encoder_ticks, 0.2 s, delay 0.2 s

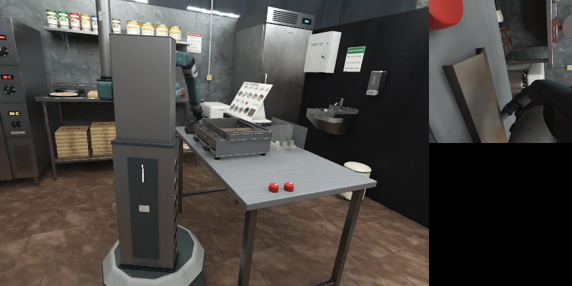R joints 15 81 73 -26 -52, 720 -190 793, 26 -56 -79, 91 42 0, 40, tips 15 9 124, 15 84 126, 6 44 74. Torso joints 774. Base. Camera -1064 -334 1205, 96 3 -29, 5 -100 6
2214,2973,2884,1755,1452,40,15,9,124,15,84,126,6,44,74,774,0,0,2048

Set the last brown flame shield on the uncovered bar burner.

2214,2973,2883,1756,1452,19,15,17,124,16,74,126,6,44,74,774,0,0,2048
